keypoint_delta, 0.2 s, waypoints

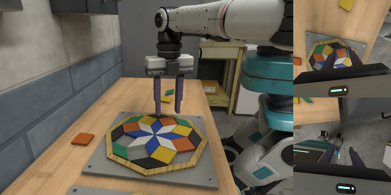R 436 29 950, 0 100 0, 40 0 92, 60. L 60 260 511, 0 100 0, 98 0 18, 51. Base. Camera 310, -1 39 92, 100 2 0

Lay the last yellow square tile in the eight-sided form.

R500500500500500501500500501 L503496546507500491493500509 B500500500
